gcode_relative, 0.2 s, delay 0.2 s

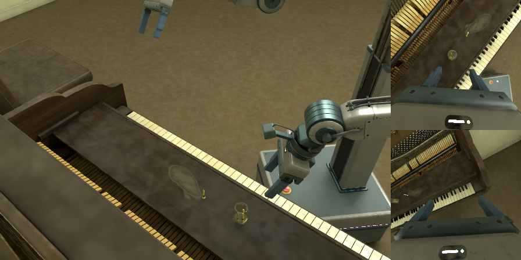R 725 -79 1032, 40 46 -80, 46 -85 -26, 110. L 445 508 933, 39 -10 -92, -21 -98 2, 68. Camera 646 1032 1599, -4 -73 -68, -100 9 -3

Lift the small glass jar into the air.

T1 G91 G1 X-0.7 Y28.1 Z-8.1 A3.8 B-5.0 C3.6 S110.0
T2 G91 G1 X8.1 Y0.9 Z-15.1 A-0.2 B-1.2 C-0.6 S67.9
